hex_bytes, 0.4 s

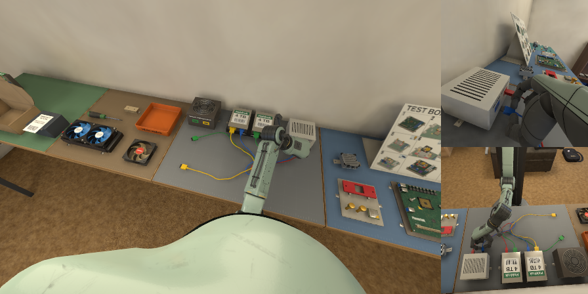R 354 712 511, 16 90 40, 96 -4 -29, 2, tips 23 40 129, 31 67 131, 8 54 76, -13 52 68. Base. Head 23 54. Camera 743, 0 81 59, 100 0 0

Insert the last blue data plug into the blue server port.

80C803804800800800FFF7F878C83F7F08688418007FF7F380080C7F3800800800800800
